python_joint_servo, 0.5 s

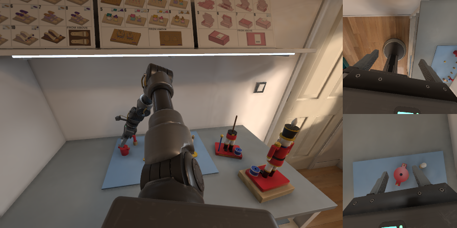R joints -26 116 -40 86 15 28 -82, 417 -700 107, 50 18 -85, 34 -94 0, 66. L joints 160 -12 -138 77 -27 80 -163, 456 -24 504, 0 0 -100, 0 -100 0, 110. Torso joints 711. Base. Head -85 28. Camera 58 -92 636, 8 -88 -47, -100 -9 0
right.servo_j([-0.460, 2.022, -0.706, 1.496, 0.259, 0.481, -1.439])
right.gripper.move(0.066)
left.servo_j([2.799, -0.210, -2.401, 1.344, -0.465, 1.388, -2.839])
left.gripper.move(0.110)
torso.move(0.711)
base.move(0.000, 0.000, 0.000)
head.move(-1.484, 0.485)

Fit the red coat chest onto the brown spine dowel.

right.servo_j([-0.550, 1.954, -0.625, 1.471, 0.242, 0.444, -1.486])
left.servo_j([2.800, -0.209, -2.401, 1.345, -0.466, 1.387, -2.839])
